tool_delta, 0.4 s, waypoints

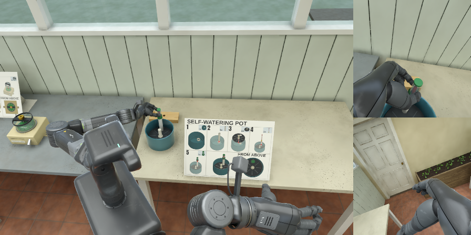R 224 579 320, 53 56 63, 79 -7 -60, 96, tips 15 -12 123, 21 106 124, 4 106 125, -13 107 122, -28 104 102. L -162 1001 1092, 78 62 13, 13 4 -99, 9, tips 18 -30 124, 15 -64 125, 7 -45 63, -10 -43 56, -22 -42 51. Base. Camera 1173, -4 69 72, 100 6 0

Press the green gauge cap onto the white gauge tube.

R500499500 L505500492500500500510t498511500i500490500m500501504r500502503l501502502 B500500500
